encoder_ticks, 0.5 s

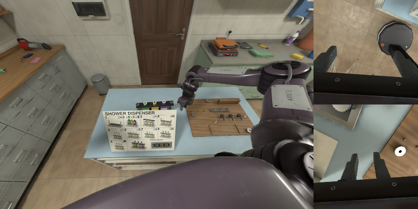R joints 92 55 -115 89 -66 2 105, 491 -336 149, 0 1 -100, 31 -95 -1, 29. L joints 17 137 -17 112 -76 43 103, 326 483 458, 0 0 -100, 0 -100 0, 110. Torso joints 909. Base. Head -17 52. Camera 127 -22 753, 59 -18 -79, -30 -95 0
3098,2679,734,3063,1296,2070,3248,29,2238,3605,1853,3318,1188,2536,3219,110,909,0,0,2048,1850,2639

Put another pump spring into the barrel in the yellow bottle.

3078,2840,664,3039,1380,2071,3062,29,2236,3605,1855,3318,1189,2536,3220,110,909,0,0,2048,1852,2639
